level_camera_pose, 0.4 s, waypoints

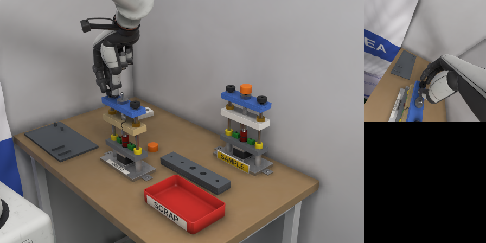R -196 431 1140, 0 100 0, -49 0 87, 24, tips 22 44 176, 35 91 178, 8 89 177, -14 61 80, -31 59 73. Base. Camera 651, 0 42 91, 100 1 0
R451608535500600500451500587024t500500500i500500500m500500500r500500500l500500500 B500500500

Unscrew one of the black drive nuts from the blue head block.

R451608535500600500499500600028t500499500i499501501m501502501r499498510l501497511 B499500500
